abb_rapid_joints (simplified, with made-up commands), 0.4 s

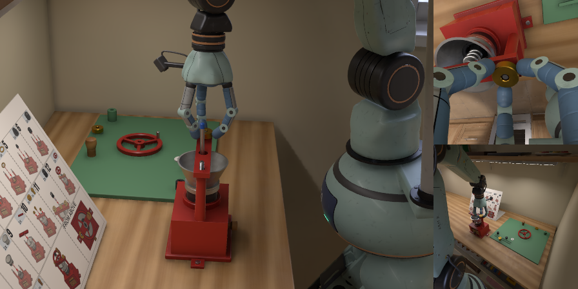R joints -25 2 116 4 52 159, 340 193 200, 0 13 -99, -72 -69 -9, 27, tips 0 -22 147, 18 11 147, -19 10 147. Torso joints 269. Base. Camera 312 1267 692, 0 -90 -44, -100 -3 4
MoveAbsJ [-25.4,1.7,116.0,4.5,52.0,158.5], v10, fine, tool0;
g_MoveTo 27.1;
Set_thumb [0.0,-21.6,146.9];
Set_index [18.4,10.8,146.9];
Set_middle [-19.4,9.7,146.7];
Set_torso [269.1];
Set_base [0.0,0.0,0.0];

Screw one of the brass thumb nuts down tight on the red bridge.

MoveAbsJ [-25.0,1.5,116.2,5.4,51.7,108.5], v10, fine, tool0;
g_MoveTo 39.9;
Set_thumb [0.0,-27.1,145.9];
Set_index [24.7,14.0,145.9];
Set_middle [-23.9,12.9,145.7];
Set_base [0.0,-0.1,0.0];
